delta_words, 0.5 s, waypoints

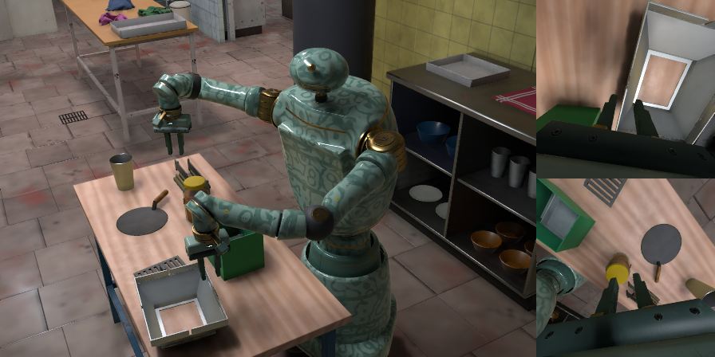R -326 822 1645, 0 100 0, -99 0 12, 26. L -192 985 1223, 0 100 0, -94 0 -35, 30. Base. Camera 1111, -2 49 87, 100 4 0

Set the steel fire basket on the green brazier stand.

R right 0 L down 43 near 1 B500500500
